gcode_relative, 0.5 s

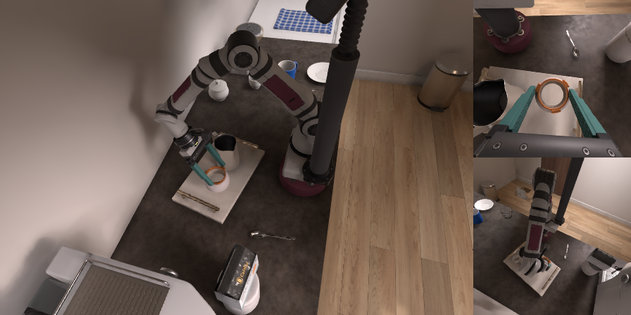R 265 145 138, -49 8 -87, 16 99 0, 69. Camera -11 640 928, 23 -57 -79, -96 -28 -7

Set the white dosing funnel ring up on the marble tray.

G91 G1 X0.6 Y0.5 Z-33.6 A0.2 B0.3 C0.0 S58.8
